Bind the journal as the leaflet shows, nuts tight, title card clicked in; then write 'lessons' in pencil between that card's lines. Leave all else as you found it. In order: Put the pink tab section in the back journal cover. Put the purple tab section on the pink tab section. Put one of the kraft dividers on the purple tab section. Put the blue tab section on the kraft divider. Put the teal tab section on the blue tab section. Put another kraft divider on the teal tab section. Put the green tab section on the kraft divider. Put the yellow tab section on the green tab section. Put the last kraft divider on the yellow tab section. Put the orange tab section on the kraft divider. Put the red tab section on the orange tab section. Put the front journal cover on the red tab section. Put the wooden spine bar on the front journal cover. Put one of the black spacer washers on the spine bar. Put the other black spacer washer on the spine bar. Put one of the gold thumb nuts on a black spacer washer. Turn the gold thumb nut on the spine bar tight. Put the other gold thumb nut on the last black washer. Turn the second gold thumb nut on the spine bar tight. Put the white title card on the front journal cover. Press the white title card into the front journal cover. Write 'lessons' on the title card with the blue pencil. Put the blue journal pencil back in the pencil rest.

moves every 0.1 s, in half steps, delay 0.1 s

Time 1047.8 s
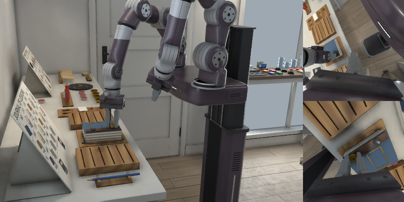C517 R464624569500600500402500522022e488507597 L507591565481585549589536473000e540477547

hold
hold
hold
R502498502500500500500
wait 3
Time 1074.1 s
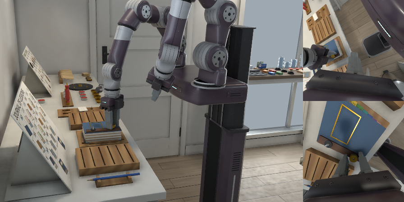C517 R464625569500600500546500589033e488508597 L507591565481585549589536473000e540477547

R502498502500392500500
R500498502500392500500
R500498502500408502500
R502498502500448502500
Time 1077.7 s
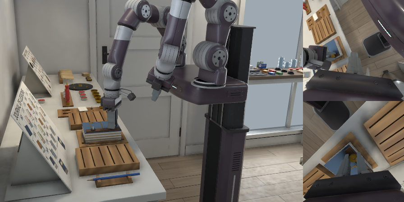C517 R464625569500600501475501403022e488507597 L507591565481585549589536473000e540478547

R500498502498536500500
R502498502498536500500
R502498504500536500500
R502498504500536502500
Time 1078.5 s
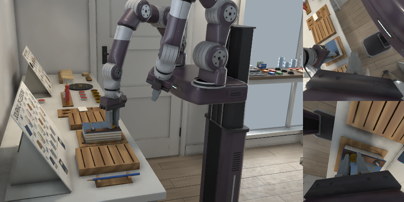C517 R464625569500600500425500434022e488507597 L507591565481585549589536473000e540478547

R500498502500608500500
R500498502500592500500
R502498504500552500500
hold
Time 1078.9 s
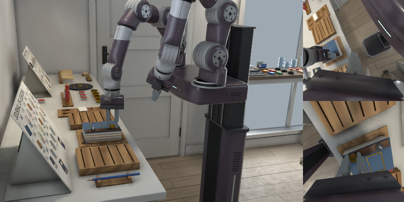C517 R464625569500600500400500498022e488507597 L507591565481585549589536473000e540478547

hold
hold
R502498504500498500514
R502498504500498500511
hold
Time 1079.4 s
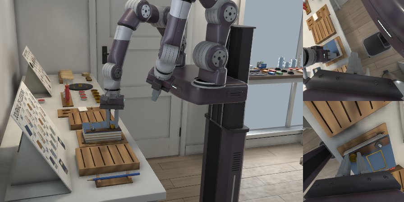C517 R464625569500600500400500500024e488507597 L507591565481585549589536473000e540478547

hold
R500500500500484500500
R500500500500442500500
R502498502500406502500
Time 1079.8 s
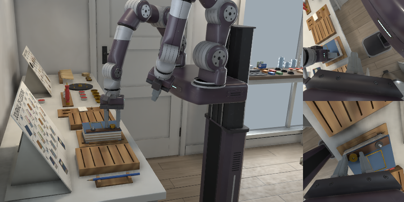C517 R464625569500600500400500495036e488507597 L507591565481585549589536473000e540478547

R502498502500394502500
R502498502500392500500
R502498502500392500500
R502498502500390500500
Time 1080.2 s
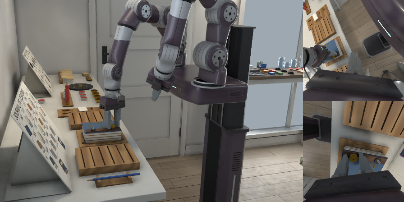C517 R464625569500600500429500429033e488507597 L507591565481585549589536473000e540478547

R502498500500392500500
R502498500500392500500
R502498502500392500500
R500498502502392500500
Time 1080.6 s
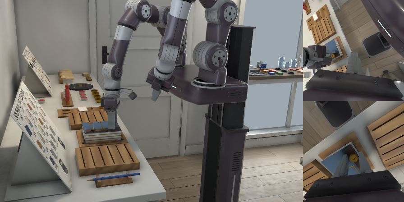C517 R464625569500600500503500400033e488507597 L507591565481585549589536473000e540478547

R500498502502390500500
R502500502500390500500
R502500502500392500500
R502498502500390502500
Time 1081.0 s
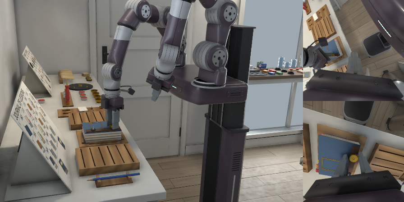C517 R464625569500600500574500433033e488508597 L507591565481585549589536473000e540478547

R502498502500390502500
R502498502500392500500
R502498502500392500500
R500498502500392500500
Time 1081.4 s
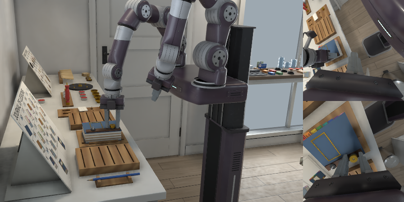C517 R464625569500600500600500508033e488507597 L507591565481585549589536473000e540478547

R502498502500390502500
R502498502500392502500
R502498500500390500500
R502498500500390500500
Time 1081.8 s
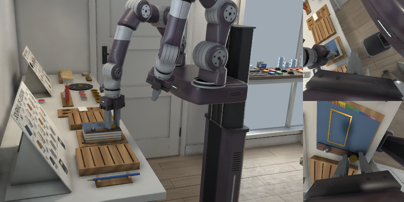C517 R464625569500600500563500578033e488507597 L507591565481585549589536473000e540478547

R500498502500392502500
R500498502500392502500
R502498502500390500500
R502500502500408500500
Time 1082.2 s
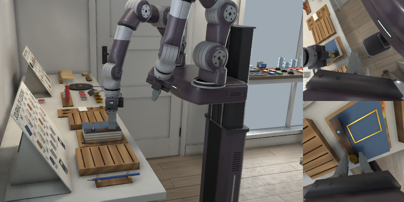C517 R464625569500600500487500599033e488507597 L507591565481585549589536473000e540478547

R502500502500450500500
hold
hold
R502498502500502500474
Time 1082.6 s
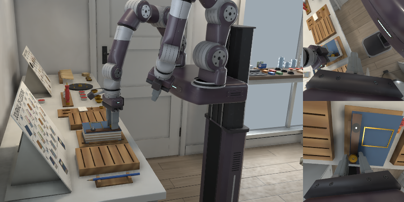C517 R464625569500600500446500584033e488508597 L507591565481585549589536473000e540478547

hold
hold
R500498502
R500498502500502500500
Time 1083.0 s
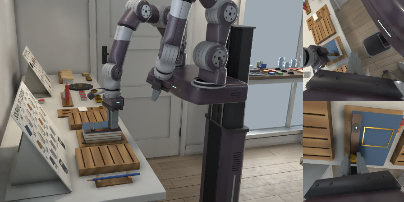C517 R464625569500600500447500585021e488508597 L507591565481585549589536473000e540478547

R500498502500536500500
R500498502500580500500
R500498502500604500500
R500498502500608502500
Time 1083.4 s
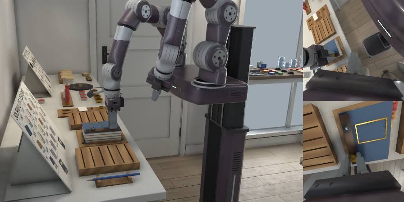C517 R464625569500600500483500598021e488508597 L507591565481585549589536473000e540478547

R502498502500608502500
R502498502500612500500
R502498502498612500500
R502498502498608500500
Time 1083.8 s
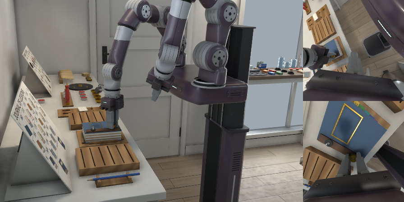C517 R464625569500600500560500580021e488508597 L507591565481585549589536473000e540478547

R502498502500608500500
R502498502500610500500
R502498502498610500500
R502498502498608500500
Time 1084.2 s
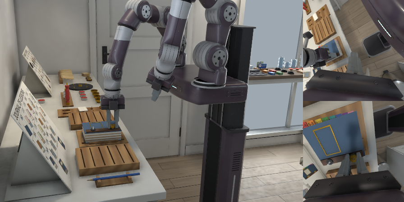C517 R464625569500600501599500512021e488508597 L507591565481585549589536473000e540478547

R502498502498610500500
R502498502498608500500
R502498502500586500500
R502498502500556500500
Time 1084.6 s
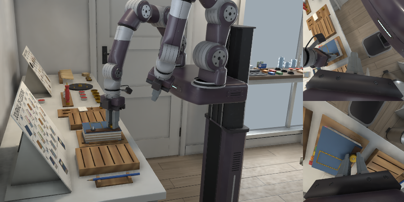C517 R464625569499600500578501438021e488508597 L507591565481585549589536473000e540478547

R502498502498540500500
R502498502498536500500
R502498502500536500500
R502498502500536500500
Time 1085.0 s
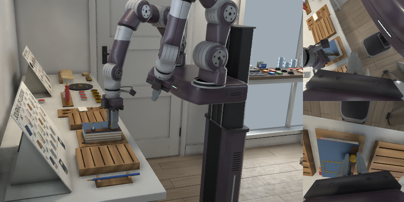C517 R464625569499600500556500417021e488508597 L507591565481585549589536473000e540478547

R502498502500536500500
R502498502500536500500
R502498502500536500500
R502498502498536500500
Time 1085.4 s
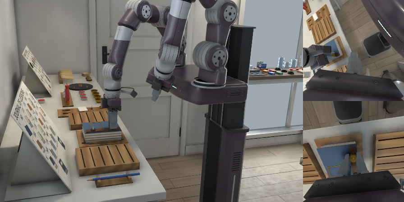C517 R464625569499600500532501405021e488508597 L507591565481585549589536473000e540478547

R502498502498536500500
R502498502500538498500
R502498502500560498500
R502498502498588500500
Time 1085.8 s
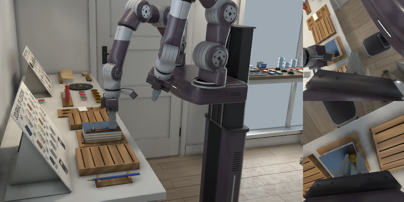C517 R464625569500600501502501400021e488508597 L507591565481585549589536473000e540478547

R502498502498580500500
R502498502498558500500
R502498502498540500500
R502498502500536500500
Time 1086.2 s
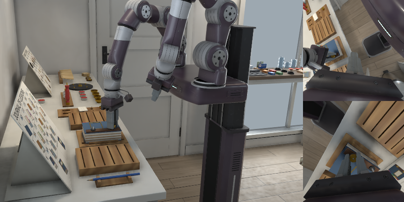C517 R464625569500600500453500412021e488508597 L507591565481585549589536473000e540478547

R502498502500536500500
R502498502498536500500
R502498502500536500500
R502498502500536500500
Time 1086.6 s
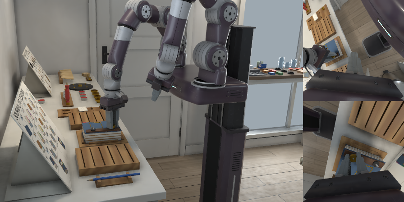C517 R464625569500600500431500428021e488508597 L507591565481585549589536473000e540478547

R502498502500536500500
R502498502500536500500
R502498502500536500500
R502498502500536500500
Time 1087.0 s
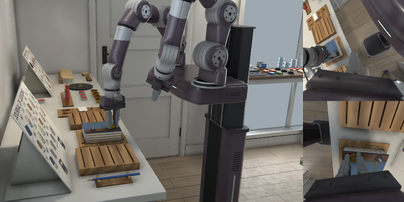C517 R464625569500600500414500448021e488508597 L507591565481585549589536473000e540478547

R502498502500538500500
R502498502500536500500
R502498502500536500500
R502498502500536500500
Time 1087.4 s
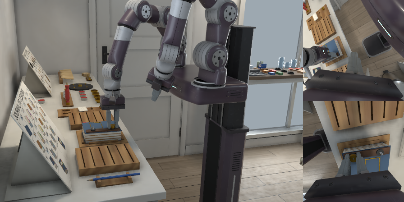C517 R464625569500600500404500473021e488508597 L507591565481585549589536473000e540478547

R502498502500536500500
R502498502500536500500
R502498502500524500500
hold
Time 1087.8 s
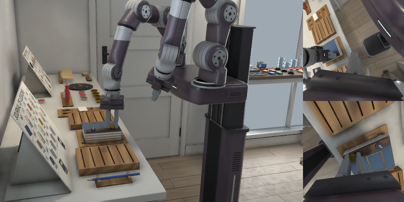C517 R464625569500600500400500499021e488508597 L507591565481585549589536473000e540478547

hold
R502498502500500500515
R502498502500500500512
hold
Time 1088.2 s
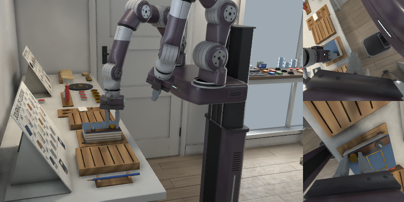C517 R464625569500600500400500501036e488508597 L507591565481585549589536473000e540478547

hold
R500498502500498500500
R500498502500464500500
R502498502500422500500
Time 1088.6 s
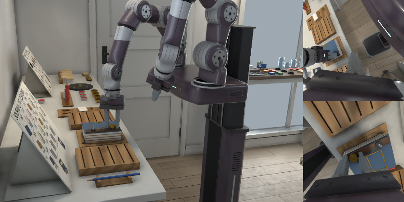C517 R464625569500600501400500497033e488508597 L507591565481585549589536473000e540478547

R502498502500398500500
R502498502500390500500
R502498502500390500500
R502500502500392500500
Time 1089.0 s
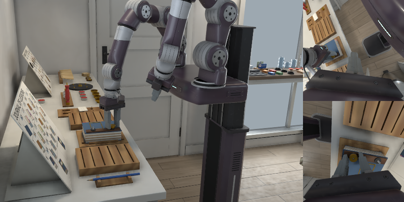C517 R464625569500600501429500430033e488508597 L507591565481585549589536473000e540478547

R502500502500390500500
R502498502500390500500
R500498502500392500500
R500498502500390500500
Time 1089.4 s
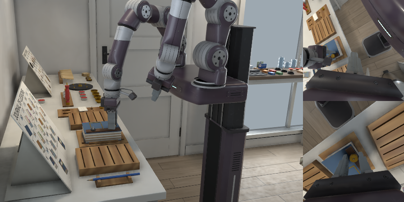C517 R464625569500600500502500400033e488508597 L507591565481585549589536473000e540478547

R502498502500390500500
R502498500500390500500
R502498500500392500500
R502498502500390500500
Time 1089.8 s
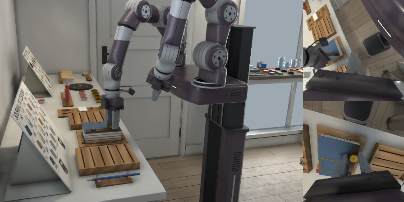C517 R464625569500600500574500433033e488508597 L507591565481585549589536473000e540478547

R502498502500392500500
R500498502500392502500
R500498502500392502500
R502498502500392500500
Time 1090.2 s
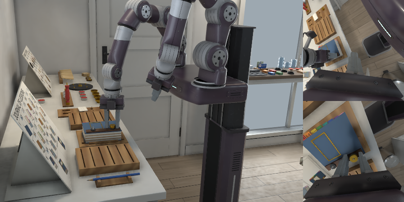C517 R464625569500600500600500508033e488508597 L507591565481585549589536473000e540478547

R502498502500392500500
R502500502500392502500
R502500502500390502500
R502498500500392500500
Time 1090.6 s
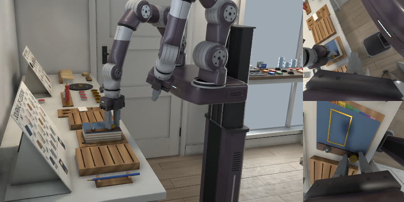C517 R464625569500600500563500578033e488508597 L507591565481585549589536473000e540478547

R500498500500392500500
R500498502500390500500
R502498502500392502500
R502498502500394502500
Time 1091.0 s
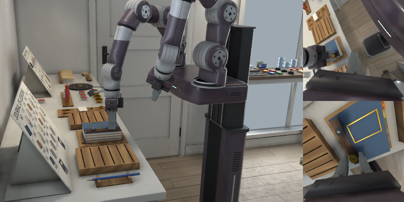C517 R464625569500600500487500599033e488508597 L507591565481585549589536473000e540478547

R502498502500428500500
R502498502500470500500
hold
hold
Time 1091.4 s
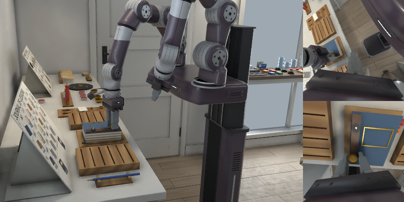C517 R464625569500600500447500585033e488508597 L507591565481585549589536473000e540478547

R502498502500502500475
hold
hold
R500498502
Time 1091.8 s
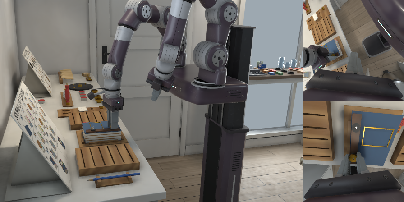C517 R464625569500600500447499585022e488508597 L507591565481585549589536473000e540478547

R500498502500502500500
R500498502500536500500
R500498502498580500500
R500498502498604500500
R500498502500606500500
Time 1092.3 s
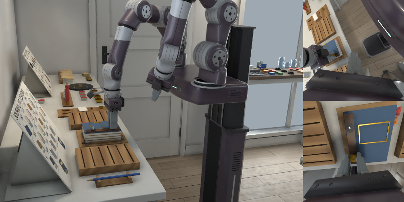C517 R464625569500600500473500596022e488508597 L507591565481585549589536473000e540478547

R502498502500482500500
hold
hold
hold
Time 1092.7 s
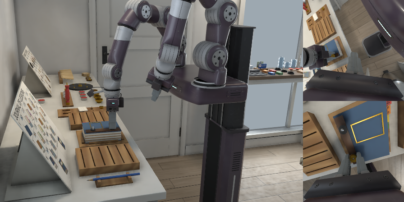C517 R464625569500600500484500599022e488508597 L507591565481585549589536473000e540478547

hold
R502498502500526500500
R502498502500554500500
R502498502498566500500
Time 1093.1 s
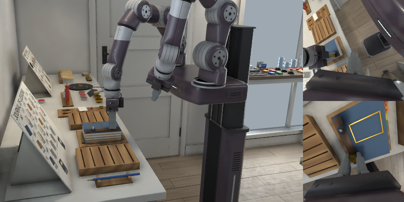C517 R464625569500600500497500600021e488508597 L507591565481585549589536473000e540478547

R502498502498560500500
R502498502500540500500
hold
hold
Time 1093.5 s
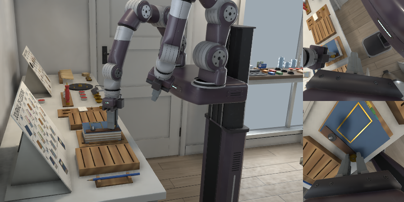C517 R464625569500600500531500595021e488508597 L507591565481585549589536473000e540478547

hold
R500498504500502500515
R500498504500502500513
hold
R502498502
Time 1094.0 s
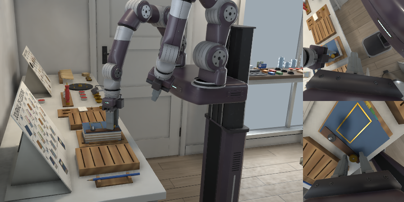C517 R464625569500600500532500595036e488508597 L507591565481585549589536473000e540478547

R502488500
R502468502
R497456514500512500500
R488460537500530500500
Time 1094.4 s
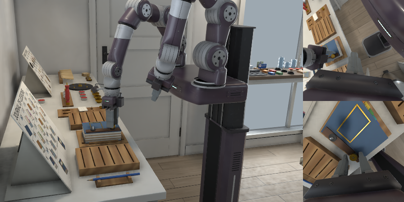C517 R464622569500600500532500595034e489506598 L507591565481585549589536473000e540478547

R478468560500550500500
R468478577500564500500
R460486590500576500500
R459492600500584498500
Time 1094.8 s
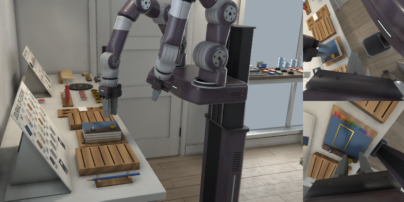C517 R460615580499600499561501579034e488499607 L507591565481585549589536473000e540478547

R459496604500588498500
R459500606502588500500
R462504611502588500500
R466506613502584500500
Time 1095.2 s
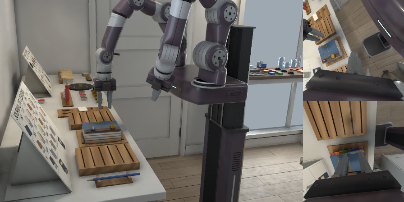C517 R451614602500600499596500527034e482496619 L507591565481585549589536473000e540478547

R470508614502580500500
R474512614502578500500
R476516614502574500500
R480518615502572500500
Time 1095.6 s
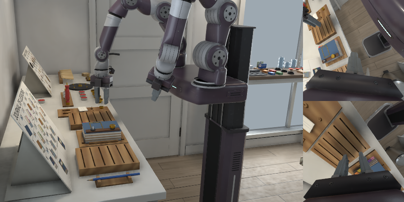C517 R445616625500600499595500468034e476497634 L507591565481585549589536473000e540478547

R482518613502568500500
R484520613502566500500
R484524611502562500500
R485526603502556500500
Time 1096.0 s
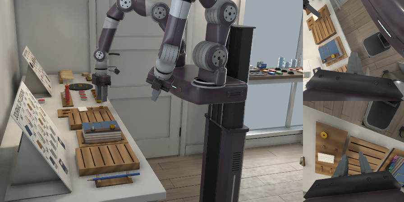C517 R441620650500600498567499426034e472500649 L507591565481585549589536473000e540478547

R489524591504548500500
R491522571504538500500
R492524554502526500500
R493530544502518500500
